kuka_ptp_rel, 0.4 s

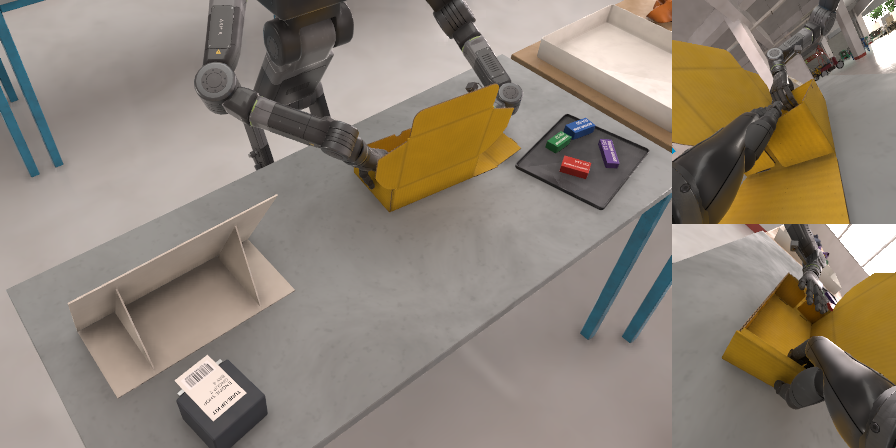R joints 49 36 -65 77 92 -58 -60, 472 -129 36, 1 3 -100, 11 99 4, 3, tips 16 38 122, 21 56 124, 4 57 124, -13 59 120, -27 59 109. L joints 32 26 -37 53 119 -70 -95, 468 119 15, -1 -60 -80, -19 79 -59, 27, tips 51 -105 75, 26 -141 101, 4 -153 102, -18 -145 97, -40 -125 82. Torso joints 393. Base. Camera 1361 -866 1117, -56 39 -73, 56 83 1

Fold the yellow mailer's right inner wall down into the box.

R: PTP_REL {A1 0.03, A2 0.42, A3 0.08, A4 0.80, A5 -0.10, A6 -0.06, A7 0.47}
R: GRIP(0.0)
R: SET_thumb({thumb_x 0.0, thumb_y 1.0, thumb_z -0.9})
R: SET_index({index_x -0.1, index_y -1.1, index_z -0.5})
L: PTP_REL {A1 -0.06, A2 6.44, A3 -2.18, A4 19.93, A5 -6.01, A6 6.05, A7 15.81}
L: GRIP(27.7)
L: SET_thumb({thumb_x 2.7, thumb_y -0.8, thumb_z -1.7})
L: SET_little({little_x 0.2, little_y 0.5, little_z 0.2})
